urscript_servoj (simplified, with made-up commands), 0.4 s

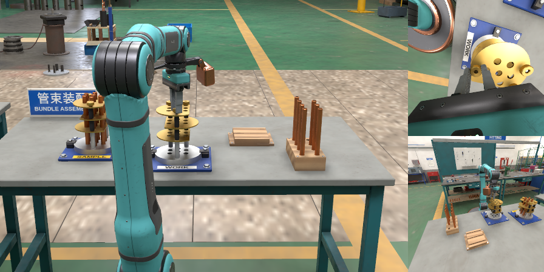R joints 28 -15 112 0 83 53, 447 -210 204, 0 -1 -100, 99 15 0, 25. Base. Camera -1176 277 680, 89 -32 -32, -34 -94 0
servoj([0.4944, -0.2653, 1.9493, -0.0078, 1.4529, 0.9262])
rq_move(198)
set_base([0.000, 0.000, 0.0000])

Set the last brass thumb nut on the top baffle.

servoj([0.4945, -0.2615, 1.9482, -0.0094, 1.4602, 1.9807])
rq_move(254)
set_base([0.000, 0.000, 0.0001])
